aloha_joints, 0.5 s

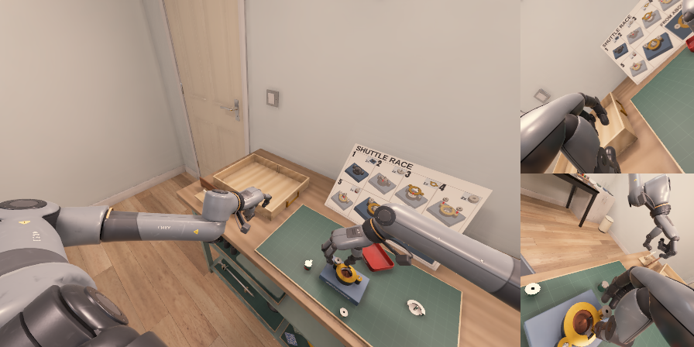R joints 69 41 -74 87 109 -58 -57, 543 6 876, 0 -1 -100, -26 97 0, 30, tips 17 23 123, 26 70 124, 6 70 125, -13 40 66. L joints 8 84 -39 122 4 -33 72, 558 304 926, 34 6 -94, -92 21 -32, 20, tips 17 -21 108, 26 -72 109, 6 -44 75, -13 -40 66. Torso joints 668. Camera 126 44 1440, 71 41 -57, 50 -87 0
[0.138, 1.474, -0.680, 2.133, 0.073, -0.583, 1.254, 0.21, 0.017, -0.021, 0.108, 0.026, -0.072, 0.109, 0.006, -0.044, 0.075, -0.013, -0.040, 0.066, 1.198, 0.714, -1.291, 1.523, 1.911, -1.004, -0.994, 0.31, 0.017, 0.023, 0.123, 0.026, 0.070, 0.124, 0.006, 0.070, 0.125, -0.013, 0.040, 0.066, 0.668]

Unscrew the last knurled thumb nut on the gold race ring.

[0.139, 1.475, -0.680, 2.134, 0.075, -0.585, 1.254, 0.21, 0.017, -0.021, 0.108, 0.026, -0.072, 0.109, 0.006, -0.044, 0.075, -0.013, -0.040, 0.066, 1.224, 0.892, -1.513, 1.866, 1.259, -0.597, 0.155, 0.31, 0.017, 0.023, 0.123, 0.026, 0.069, 0.124, 0.006, 0.070, 0.125, -0.013, 0.040, 0.067, 0.668]
